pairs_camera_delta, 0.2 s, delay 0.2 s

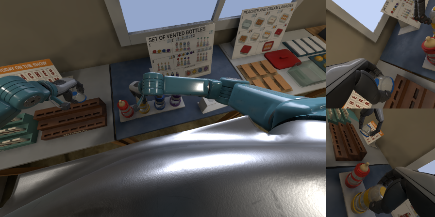R -118 -53 566, -1 42 91, -70 -65 30, 48, tips 15 14 124, 21 76 126, 4 78 126. L -394 -58 516, -20 39 90, -10 90 -41, 38, tips 15 -20 124, 21 -73 125, 4 -73 125. Base. Camera 647, 0 -42 -91

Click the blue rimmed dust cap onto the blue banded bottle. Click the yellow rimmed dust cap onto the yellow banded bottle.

R: position x=+2 y=-9 z=-17 grip=+14 thumb thumb_x=+0 thumb_y=-6 thumb_z=+0 index index_x=+0 index_y=+8 index_z=+0 middle middle_x=+0 middle_y=+8 middle_z=+0 | L: position x=+57 y=-8 z=+0 rotation rx=+0.0 ry=+0.8 rz=+1.7 grip=-15 thumb thumb_x=+2 thumb_y=-27 thumb_z=-8 index index_x=+0 index_y=+19 index_z=-5 middle middle_x=+1 middle_y=+10 middle_z=-3 | base forward=+0 left=+0 turn_left=+0.0
